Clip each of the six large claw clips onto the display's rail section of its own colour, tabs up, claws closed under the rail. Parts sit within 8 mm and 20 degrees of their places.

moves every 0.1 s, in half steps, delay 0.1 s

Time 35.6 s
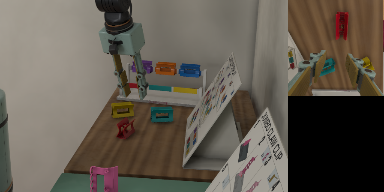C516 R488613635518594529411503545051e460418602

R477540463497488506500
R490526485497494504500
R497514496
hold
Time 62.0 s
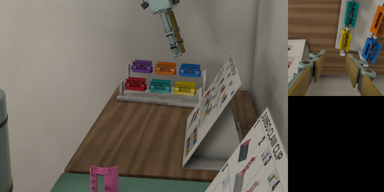C516 R533589711533594491529499596052e447435648

hold
hold
hold
hold
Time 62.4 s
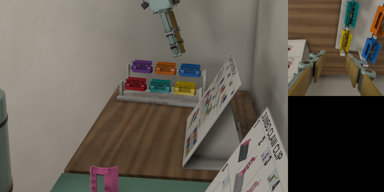C516 R533589711533594491529499596052e447435648

hold
hold
hold
hold
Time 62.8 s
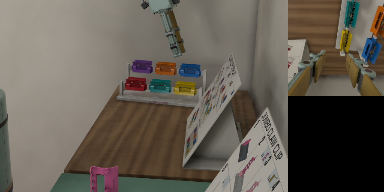C516 R533589711533594491529499596052e447435648

done
